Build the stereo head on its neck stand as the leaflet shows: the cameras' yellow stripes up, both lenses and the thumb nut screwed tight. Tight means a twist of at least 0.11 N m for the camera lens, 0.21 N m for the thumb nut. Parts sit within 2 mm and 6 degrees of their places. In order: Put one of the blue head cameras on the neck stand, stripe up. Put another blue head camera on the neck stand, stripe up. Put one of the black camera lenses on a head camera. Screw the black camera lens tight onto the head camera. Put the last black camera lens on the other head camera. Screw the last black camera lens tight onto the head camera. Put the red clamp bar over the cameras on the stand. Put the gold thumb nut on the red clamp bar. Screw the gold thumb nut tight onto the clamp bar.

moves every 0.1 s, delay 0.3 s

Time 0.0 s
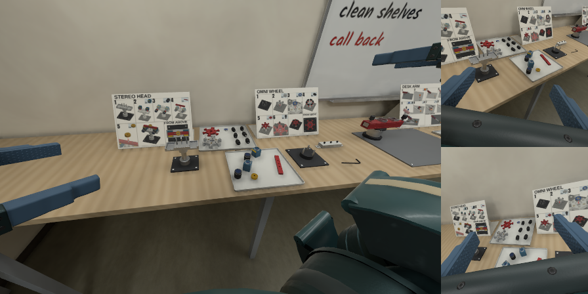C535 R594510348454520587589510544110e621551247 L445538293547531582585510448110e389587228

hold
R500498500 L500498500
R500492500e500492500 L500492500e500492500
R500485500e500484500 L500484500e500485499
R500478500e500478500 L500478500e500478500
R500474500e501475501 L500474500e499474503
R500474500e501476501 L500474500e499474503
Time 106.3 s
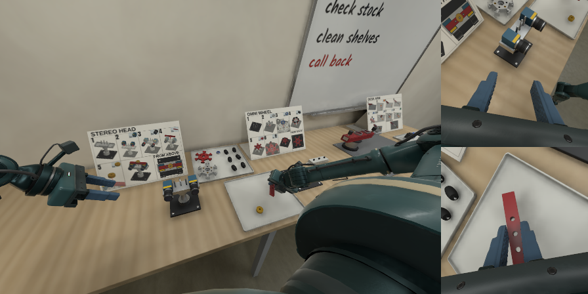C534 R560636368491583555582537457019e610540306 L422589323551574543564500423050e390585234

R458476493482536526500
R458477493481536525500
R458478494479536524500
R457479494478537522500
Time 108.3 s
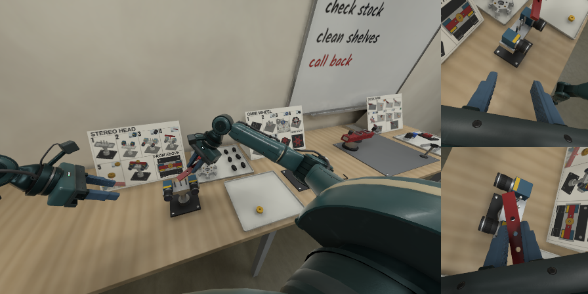C535 R469600354444582489437466570019e565578330 L422589323551574543564500423050e390585234

R492510499490510500500
R498503500
R500500500
R500500500500500500500
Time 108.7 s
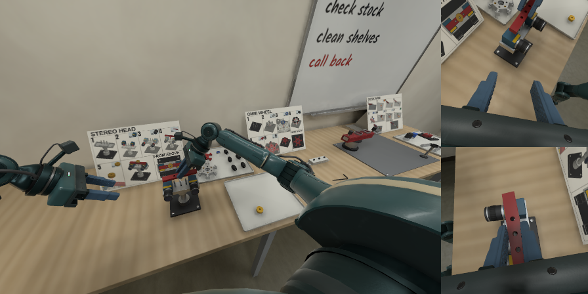C535 R457607352440577480468500595019e555583330 L422589323551574543564500423050e390585234

hold
R501501500
R501502500
R501504500
R500505500
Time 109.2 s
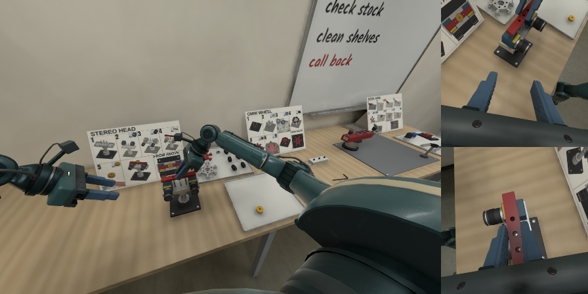C535 R457607352439577480470501595019e555583330 L422589323551574543564500423050e390585234

R500506500
R500506500
R500505500
R500505500
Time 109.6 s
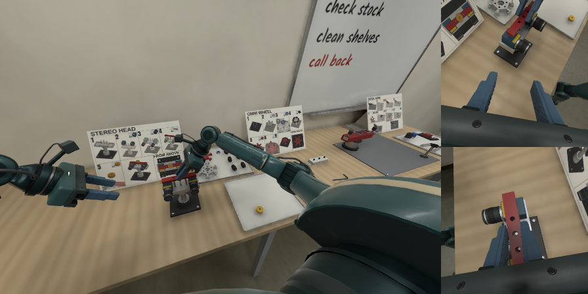C535 R457609352439577480470501595019e555584329 L422589323551574543564500423050e390585234

R500506500
R500507500
hold
R500502500
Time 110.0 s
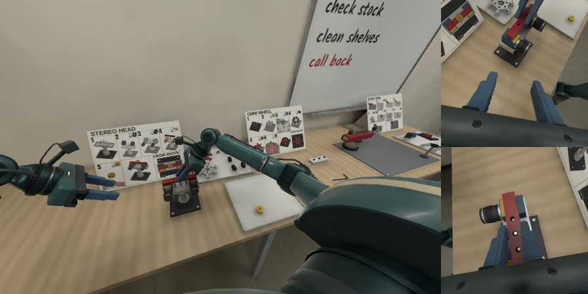C535 R457612352439577480470501595019e556585328 L422589323551574543564500423050e390585234

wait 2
R500502500500499500514
R500502500500499500513
R500502500500500500500
R500500500
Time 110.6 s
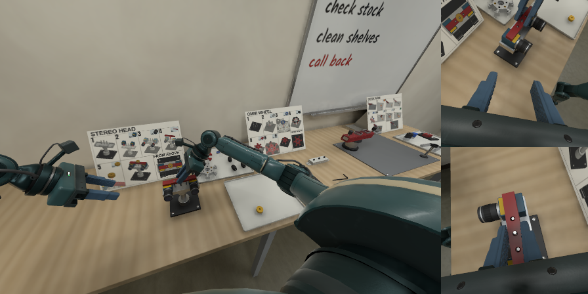C534 R457613352439577480470501595019e555585328 L422589323551574543564500423050e390585234

hold
hold
R500490500
R503481500501498500514
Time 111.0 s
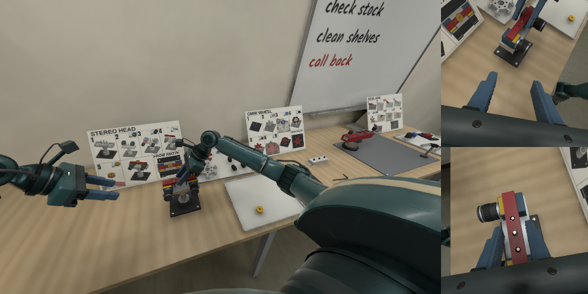C534 R457613352439577480469501595032e555585328 L422589323551574543564500423050e390585234

R517476499508490499500
R533479498516481498500
R545492497523472496500
R552506496526466495500
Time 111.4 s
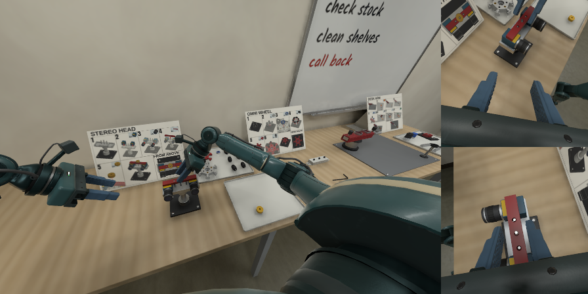C535 R460607352441578480463496593043e557582330 L422589323551574543564500423050e390585234

R555517495525463494500
R556522495523461494500
R556526495521460493500
R555527495520460493500
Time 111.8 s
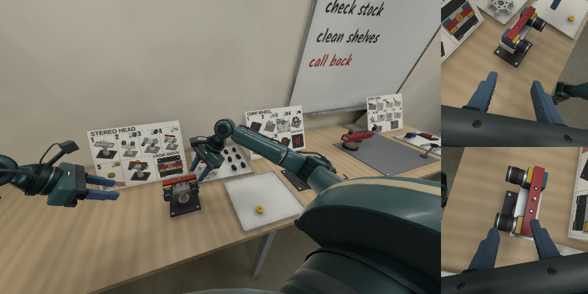C535 R481607351454588485425471560046e573577328 L422589323552574543564500423050e390585234

R554529494518460492500
R553530494516460492500
R552530495514460491500
R552531494512459490500
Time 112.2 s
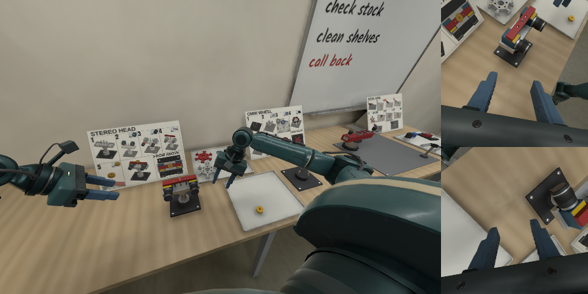C535 R505619348471595490404471498046e589571321 L422589323552574543564500423050e390585234

R551531494510459490500
R550531493508459490500
R543527493506463491500
R534521494504470492500
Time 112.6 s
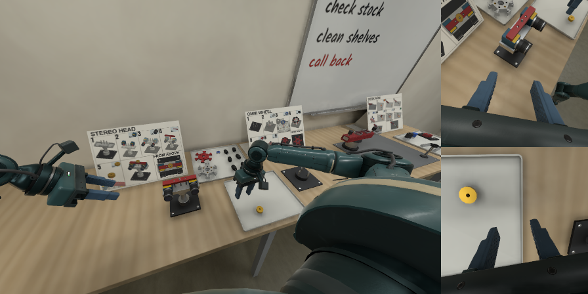C535 R525630346486599494417485446046e598565316 L422589323551574543564500423050e390585234

R519512497503482495500
R506504499501494498500
R500500500
hold
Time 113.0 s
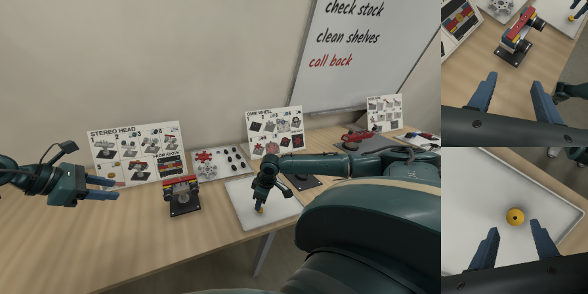C535 R542641343500600498452498412046e604558312 L422589323551574543564500423050e390585234

R500500500500500500500
R499502497500497500500
R498505495500495500500
R498510496500496500500
R499514499
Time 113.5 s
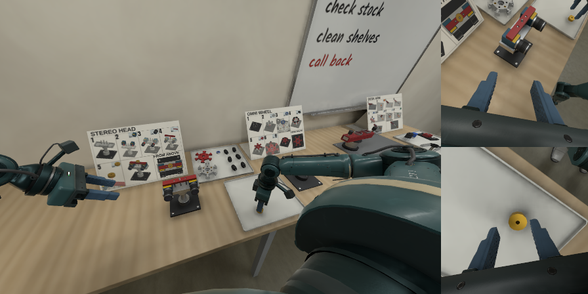C535 R542641343500600499455499411046e604558312 L422589323551574543564500423050e390585234

R500515500
R500513500500500500460
R500508500500500500460
R500503500500500500460
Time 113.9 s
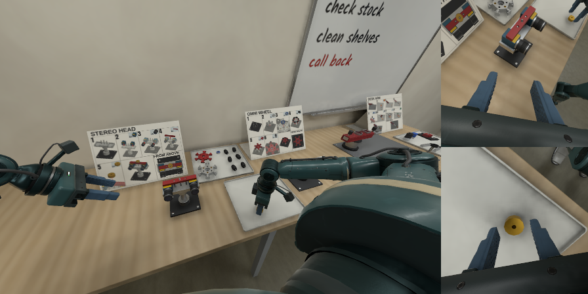C535 R542645342500600499459499409046e604560312 L422589323551574543564500423050e390585234

hold
hold
hold
hold
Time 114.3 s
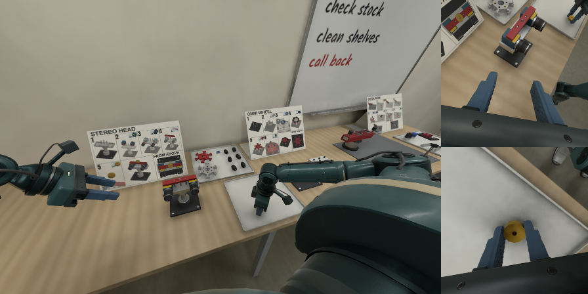C535 R542649342500600499459499409029e603562312 L422589323551574543564500423050e390585234

hold
R487484502500483500500
R473468503500465500500
R463461505500457499500e483508515
R460462505500456499500
R457464506500455500500
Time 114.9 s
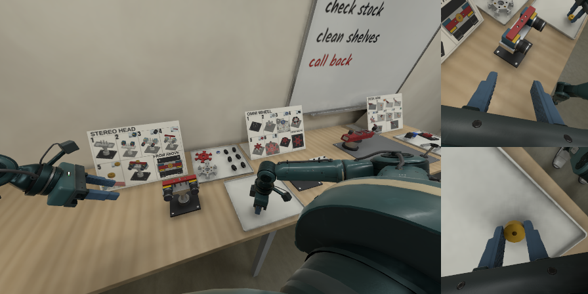C535 R538644342500600499475499403028e602562312 L422589323551574543564500423050e390585234

R455466506500455500500
R454468506500455500500
R453469506500456500500
R452471506500456500500
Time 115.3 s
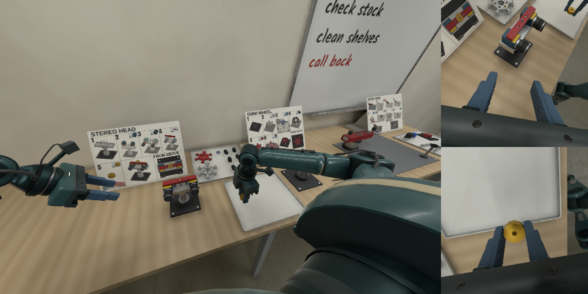C535 R518627345501600499548499412028e589569322 L422589323551574543564500423050e390585233

R451472506500456500500
R450473506500456501500
R449475506500456501500e451485518
R448479507500455500500e450477516
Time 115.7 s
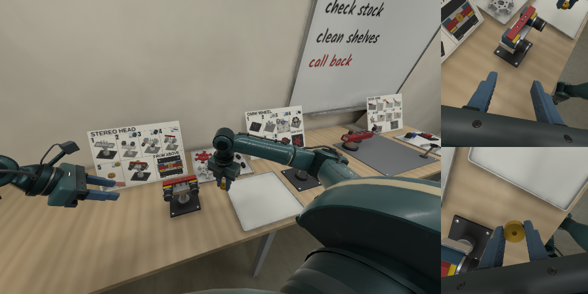C535 R497614348502600499592498460028e569571332 L422589323551574543564500423050e390585233

R448482507501456500500
R451489506501460501500
R456498506500467501500
R465507505500481501500
